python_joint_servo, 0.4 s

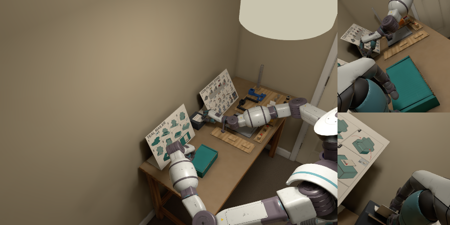R joints 81 41 -87 82 -28 -39 108, 950 -192 91, 70 6 -71, 71 5 71, 0, tips 22 51 153, 30 69 154, 6 68 154. L joints 75 48 -54 88 95 -72 -48, 741 227 149, 0 -1 -100, -22 98 -1, 24, tips 22 -36 153, 30 -80 155, 6 -80 155. Torso joints 511. Base. Camera 35 973 1493, 56 -49 -66, -71 -70 -8
right.servo_j([1.411, 0.709, -1.519, 1.431, -0.494, -0.689, 1.889])
right.gripper.move(0.000)
right.move_thumb(0.022, 0.051, 0.153)
right.move_index(0.030, 0.069, 0.154)
right.move_middle(0.006, 0.068, 0.154)
left.servo_j([1.311, 0.835, -0.942, 1.534, 1.658, -1.265, -0.843])
left.gripper.move(0.024)
left.move_thumb(0.022, -0.036, 0.153)
left.move_index(0.030, -0.080, 0.155)
left.move_middle(0.006, -0.080, 0.155)
torso.move(0.511)
base.move(0.000, 0.000, 0.000)

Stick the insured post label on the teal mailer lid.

right.servo_j([1.493, 0.744, -1.557, 1.501, -0.332, -0.706, 1.787])
right.move_thumb(0.022, 0.055, 0.151)
right.move_index(0.030, 0.066, 0.153)
right.move_middle(0.006, 0.066, 0.154)
left.servo_j([1.310, 0.833, -0.943, 1.531, 1.657, -1.265, -0.844])
left.move_thumb(0.022, -0.035, 0.154)
left.move_middle(0.006, -0.081, 0.155)
